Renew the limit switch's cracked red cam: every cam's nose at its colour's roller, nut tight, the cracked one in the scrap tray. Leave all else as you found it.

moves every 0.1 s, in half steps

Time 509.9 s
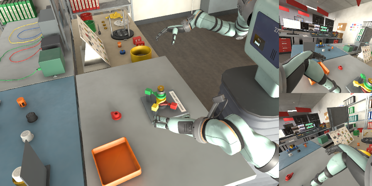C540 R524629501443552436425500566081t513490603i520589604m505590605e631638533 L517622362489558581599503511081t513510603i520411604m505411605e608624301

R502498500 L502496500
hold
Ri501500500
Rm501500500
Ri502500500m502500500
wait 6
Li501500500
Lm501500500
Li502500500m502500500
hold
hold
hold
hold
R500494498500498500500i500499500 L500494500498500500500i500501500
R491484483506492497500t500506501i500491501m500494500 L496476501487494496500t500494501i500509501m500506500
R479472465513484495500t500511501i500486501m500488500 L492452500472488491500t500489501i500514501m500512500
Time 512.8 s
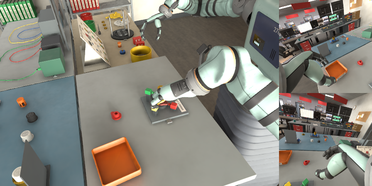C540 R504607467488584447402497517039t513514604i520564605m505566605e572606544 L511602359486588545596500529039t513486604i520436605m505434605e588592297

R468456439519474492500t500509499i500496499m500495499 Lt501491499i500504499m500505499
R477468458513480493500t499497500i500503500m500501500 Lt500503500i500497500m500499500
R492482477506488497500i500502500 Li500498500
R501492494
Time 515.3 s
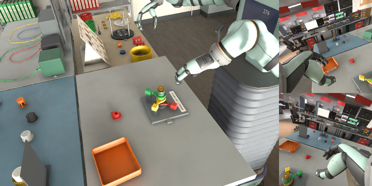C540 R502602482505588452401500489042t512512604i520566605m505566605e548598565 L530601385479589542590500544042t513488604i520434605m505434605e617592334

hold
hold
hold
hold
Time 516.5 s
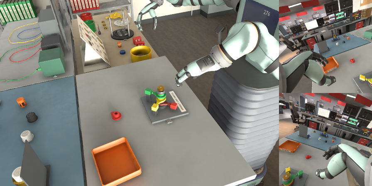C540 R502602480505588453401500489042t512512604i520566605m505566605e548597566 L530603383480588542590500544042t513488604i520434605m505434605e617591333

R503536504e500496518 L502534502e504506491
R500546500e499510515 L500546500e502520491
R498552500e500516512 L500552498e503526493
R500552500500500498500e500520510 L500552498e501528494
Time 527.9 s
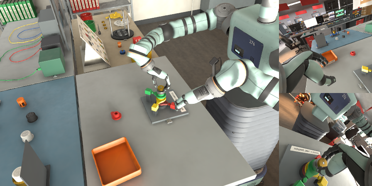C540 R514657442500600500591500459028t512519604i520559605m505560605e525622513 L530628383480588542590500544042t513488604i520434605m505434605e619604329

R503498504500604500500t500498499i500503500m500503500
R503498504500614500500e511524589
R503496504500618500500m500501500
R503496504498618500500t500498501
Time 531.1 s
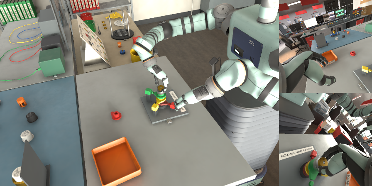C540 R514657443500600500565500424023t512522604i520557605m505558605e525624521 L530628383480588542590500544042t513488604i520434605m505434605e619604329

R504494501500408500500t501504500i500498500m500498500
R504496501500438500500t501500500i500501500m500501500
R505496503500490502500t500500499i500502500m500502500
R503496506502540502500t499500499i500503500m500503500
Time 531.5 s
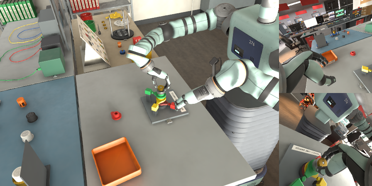C540 R514657442501600499595499469026t514519605i520558605m505558605e525621510 L530628383480588542590500544042t513488604i520434605m505434605e619604329

R503498506502580502500t499500500i500503500m500503500
R503498504500604502500t500499500i500503500m500503500e509532586
R501498504500614500500
R503498504500618500500t500498500
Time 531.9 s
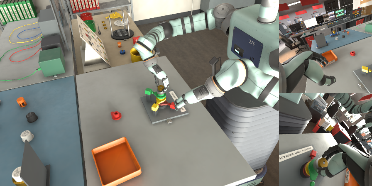C540 R514657443500600501551501414031t512518604i520562605m505562605e526626527 L530628383480588542590500544042t513488604i520434605m505434605e619604329

R502496502498618500500m500501500
R502496502498616500500e506482544
R504498501500616500500
R504498499500616500500
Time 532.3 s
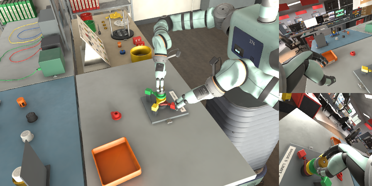C540 R514657443500600501465501407033t512517604i520562605m505563605e527621537 L530628383480588542590500544042t513488604i520434605m505434605e619604329

R502496500498616502500
R502496500500616502500
R502496500500618500500t500499500
R500496500500614502500t500502500i500498500m500498500
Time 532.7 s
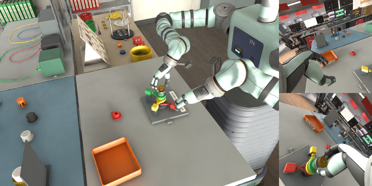C540 R514657443501600500405501469033t512517604i520562605m505563605e524613524 L530628383480588542590500544042t513488604i520434605m505434605e618604329

R500494500502592502500t500505500i500496500m500495500
R502494502502562502500i500496500
R503496504502512502500t501505500m500498500
R503498504500460500500t502519495i499491498m500491497e497544535
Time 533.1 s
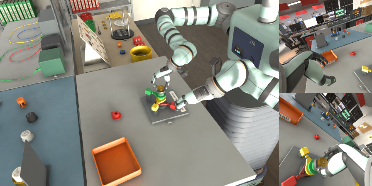C540 R514657442499600501401499512026t513521604i520559605m505560605e524603513 L530629383480588542590500544042t513488604i520434605m505434605e618604329

R503498506500420498500t504532486i498484495m499484493
R501498506500396498500t503531486i498483495m499483493
R501498504498386500500t502527489
R501496504498382500500t500523491i498485496m500486495
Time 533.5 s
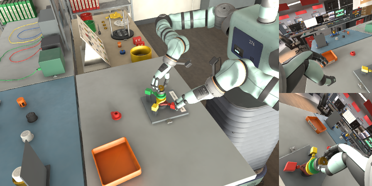C540 R514657442500600501418501443021t514524604i521558605m504559605e525618530 L530628383480588542590500544042t513488604i520434605m505434605e619604329

R501496504498382500500t499518494i498489498m501489497
R501498504498382500500t498513496i498492498m501492498
R500496502498382500500t498509497i499494498m501494498
R500496502498384498500t499505499i499495499m500495499
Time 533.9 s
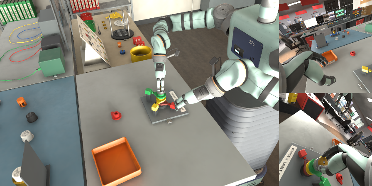C540 R514657443499600501493501400023t512523604i520558605m505559605e527623536 L530628383480588542590500544042t513488604i520434605m505434605e619604329

R500496502498384498500t499504499i500497499m500496499e493520442
R500496500498384498500t500503499
R502498500498384498500t500504499
R504496501498388500500t500504499i500498500m500497499
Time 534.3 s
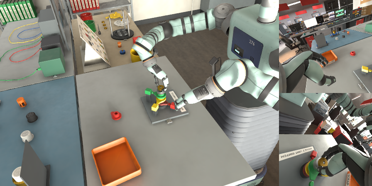C540 R514657443501600500565500424024t512521604i520558605m505559605e525625521 L530628383480588542590500544042t513488604i520434605m505434605e619604329

R504496501498408502500t500502500i500499500m500499500
R502496500500438502500t500501500i500501500m500501500
R502496502502488502500t499500500i500502500m500503500
R503498504502540502500t499499500i500503500m500503500
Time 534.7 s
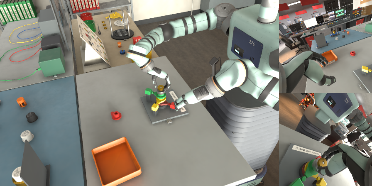C540 R514657442500600500595499469027t513519605i520558605m505559605e525621510 L530628383480588542590500544042t513488604i520434605m505434605e619604329

R503498504502580500500t499499500i500504500m500504500
R503498504500604500500t499498499
R503498506500614502500i500501500
R503496504500618500500t500499500
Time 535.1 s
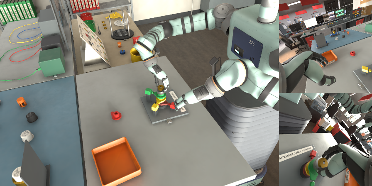C540 R514657443500600501560501420032t512518604i520562605m505563605e526625528 L530628383480588542590500544042t513488604i520434605m505434605e619604329

R502496502498618500500t500499500e511492565
R502498502498616500500i500501500
R502498502500614500500t501499500
R502496502500616500500m500499500
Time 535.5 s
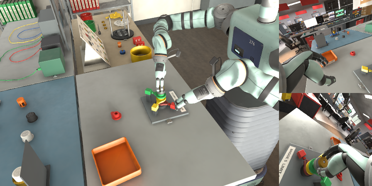C540 R514657443500600501465501406034t512517604i520562605m505563605e527620537 L530628383480588542590500544042t513488604i520434605m505434605e619604329

R504496499498616500500e487476456
R502496498500618500500
R502496500500618502500
R502496500502612502500t500502500i500498500m500497500
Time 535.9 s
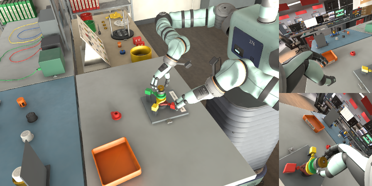C540 R514657443501600500405501469034t513516604i520563605m505562605e524612524 L530628383480588542590500544042t513488604i520434605m505434605e618604329

R502496502502592502500t500504500i500496500m500495500
R500496502502566502500t500504500i500496500
R501496504502536502500t500501500i500498500m500499500
Rt501511498i499495499m500495498
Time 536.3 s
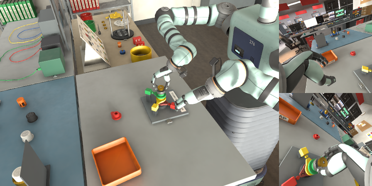C540 R514657442500600500402500520027t513520604i521560605m505559606e524601510 L530629383480588542590500544042t513488604i520434605m505434605e618604329

Rt502525492i498488497m499488495
Rt504536483i497482494m499482492
R502496502500496500500t503531486i498484495m499485493
R502496502500476500500t503529488i498483495m500484494
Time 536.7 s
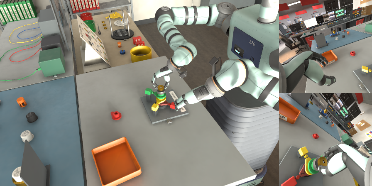C540 R514657442500600501402500520021t513524604i520558605m504557604e524601510 L530628383480588542590500544042t513488604i520434605m505434605e619604329

R500496502500450500500t503524491i499486496m500487495
R503496504498420498500t502519494i499489497m501490497
R503496504498396498500t501513496i499492498m501493498
R503498504500384500500t500509498i499494499m501494499
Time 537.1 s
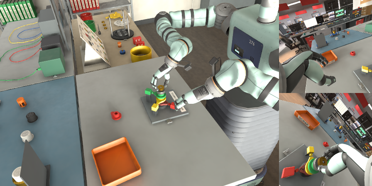C540 R514657443500600500407501463022t513523604i521558605m505557605e524613525 L530628383480588542590500544042t513488604i520434605m505434605e619604329

R504498501498382500500t500506499i499495500m500496499
R504498501498384498500t500504499i499496499m500496499e517540554
R504498501498382498500t500502499i499497499m500497499
R502498502498384498500t500501500i499497499
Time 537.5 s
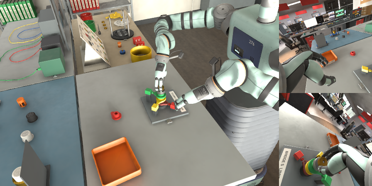C540 R514657443500600501471501404024t512522604i520559605m505558606e527622537 L530628383480588542590500544042t513488604i520434605m505434605e619604329

R502496502498384498500t500503500i499496500
R504496501498384498500t501507498i499494499m500495498
R504498501498384498500t501513496i499491498m500492497
R504496501500382500500t501511497i499494498m500493498
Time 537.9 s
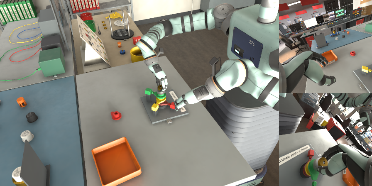C540 R514657443500600500546500411024t513522604i520558605m505558605e526624527 L530628383480588542590500544042t513488604i520434605m505434605e619604329

R504496501500386500500t501507498i500496499m500495498
R504496501498408500500t500502500i500499500m500499500
R504494501498440502500t500499500i500501500m500501500
R503494504500490502500i500502500m500503500
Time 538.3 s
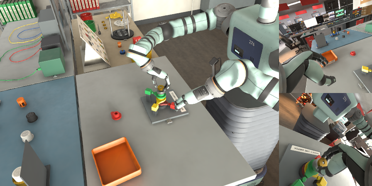C540 R514657442501600499596499471025t513520604i520558605m505557605e525620510 L530628383480588542590500544042t513488604i520434605m505434605e619604329

R503496504502540502500t499499500i500503500m500503500
R503498506502580502500t499499500i500504500m500504500
R503498506502604500500t500498500m500503500
R501498504500614500500i500502500e511520589
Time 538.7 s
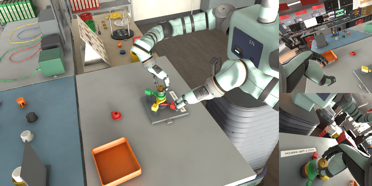C540 R514657443500600501568501427031t512518604i520561605m505561605e525623523 L530628383480588542590500544042t513488604i520434605m505434605e619604329

R500498502500618500500
R502496502498618500500
R504496501498616502500m501501500e506480544
R504496501498616500500
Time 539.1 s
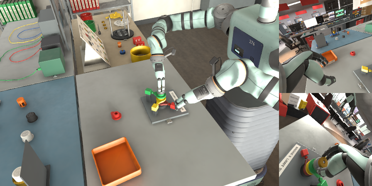C540 R514657443499600501486501401033t512517604i520562605m505562605e527621537 L530628383480588542590500544042t513488604i520434605m505434605e619604329

R504496499498616500500
R502498500500616500500
R502498500500618500500t500499500
R502496500500618502500
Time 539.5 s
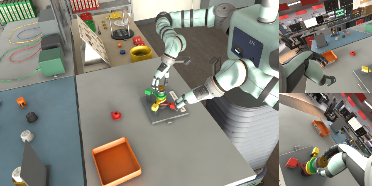C540 R514657443501600500421501439033t512517604i520562605m506563605e525614529 L530628383480588542590500544042t513488604i520434605m505434605e618604329

R500494500500612502500t500503500i500498500m500497500
R500494500502592502500t501505500i500496500m500495500
R502496502502562502500i500496500m500495500
R503496504500510502500t501505499m500498499
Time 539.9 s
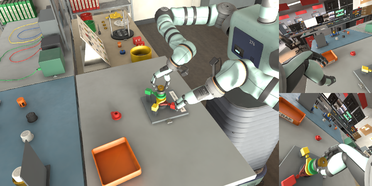C540 R514657442500600500401500514027t513520604i520559605m506560605e524601512 L530628383480588542590500544042t513488604i520434605m505434605e618604329

R503496506500462500500t502519495i499491498m499491497
R503498506500422498500t503531487i498484495m499484493
R501498504500396498500t503532485i498482494m499483493
R501498504500384500500t502529487
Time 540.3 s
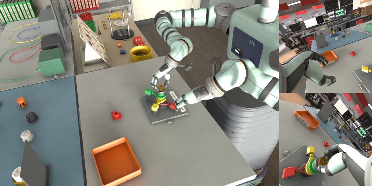C540 R514657442501600500407501463022t514524604i520558605m505558605e524612525 L530628383480588542590500544042t513488604i520434605m505434605e618604329

R501496504498382500500t501526489i498484495m500485494
R501496504498382500500t499521492i498488497m500488496e517542558
R501496504498382500500t498515495i498491498m501490497
R500496502498384498500t498511497i498494499m501493498
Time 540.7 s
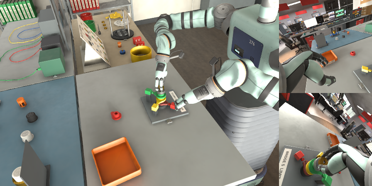C540 R514657443500600501471501404021t514524604i521558605m504559605e527620537 L530628383480588542590500544042t513488604i520434605m505434605e619604329

R500496500498384498500t498507498i498495499m501494499
R500496500498382498500t498505499i499497499m501496499
R500496500498384498500t498503499m501497499
R502496500498384498500i500498499
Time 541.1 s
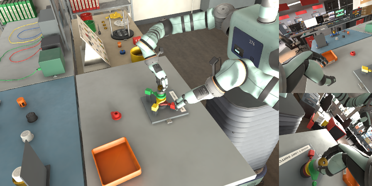C540 R514657443500600501547501412024t513522604i520558605m505559605e526623527 L530628383480588542590500544042t513488604i520434605m505434605e619604329

R502496500498388500500t499504499i500498500m500497499
R502496500498408500500t500502500i500499500m500499500
R504496499500438502500t500501500i500501500m500501500
R504496501502488502500t499500500i500502500m500502500
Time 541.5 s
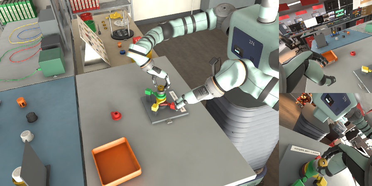C540 R514657443501600499594499467026t514520605i520558605m506559605e525620510 L530628383480588542590500544042t513488604i520434605m505434605e619604329

R503498504502538502500t499500500i500503500m500503500
R503498504502580502500t500499499i500503500m500503500
R503498506500606500500t500499499i500503500m500503500
R501498506500616500500t501499499i500501500
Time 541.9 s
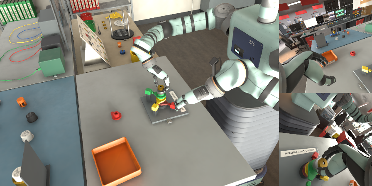C540 R514657442500600501568501427031t513518604i520561605m506562605e525623523 L530628383480588542590500544042t513488604i520434605m505434605e619604329

R501496504500616500500t500499500m500501500e512504581
R502496502498616500500t500498500
R502498500498616500500i500501500
R502498500500616500500e501474514
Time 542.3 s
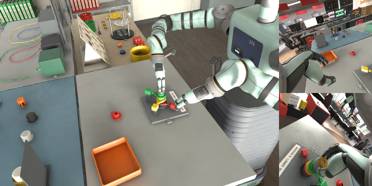C540 R514657443500600501486501401033t513517604i520562605m506563605e527620538 L530628383480588542590500544042t513488604i520434605m505434605e619604329

R504498501500616500500
R502496500500616500500
R500496500500618502500
R500496500500618502500
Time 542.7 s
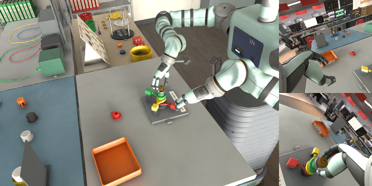C540 R514657443501600500414501448034t513516604i520563605m506563605e525613529 L530628383480588542590500544042t513488604i520434605m505434605e619604329

R500496500500612502500t500502500i500498500m500497500
R502494500503592504500t500504500i500496500m500495500
R502494502502566502500
R501496504502536500500t500503500i500496500m500496500
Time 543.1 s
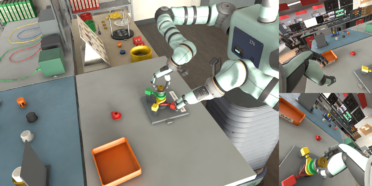C540 R514657442500600499401500515028t513519604i521560605m506560605e524600512 L530629383480588542590500544042t513488604i520434605m505434605e618604329

Rt500503500i499499500m500497499
Rt502518495i498491498m499490496
R503496504t504532487i497484495m499484493
R502496502500496502500t504533485i498482494m499483493
